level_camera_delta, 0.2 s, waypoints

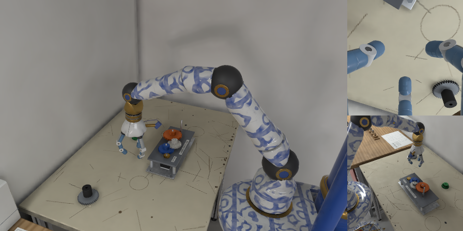R -128 675 836, -2 100 2, -35 1 -94, 55, tips 0 -36 147, 31 18 147, -31 18 147. Base. Camera 785, 2 52 85, 100 -4 0

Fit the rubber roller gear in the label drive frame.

R463508462500502501501t500500500i500500500m500500500 B500500500
